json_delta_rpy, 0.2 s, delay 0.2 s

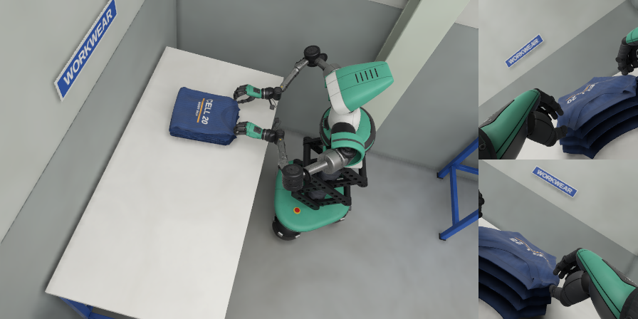R 591 -153 914, 71 13 -69, 70 3 72, 20, tips 15 29 124, 21 64 125, 4 65 125, -13 65 122, -28 67 109. L 561 53 919, 70 -15 -69, -70 2 -71, 20, tips 15 -30 125, 21 -64 125, 4 -64 125, -13 -65 122, -28 -67 109. Base. Camera 617 1297 2623, -4 -53 -85, -99 -12 12

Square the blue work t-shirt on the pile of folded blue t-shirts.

{"right": {"grip": 0.42}, "left": {"grip": 0.42, "ring": {"ring_x": 0.0, "ring_y": -1.4, "ring_z": 0.0}}}
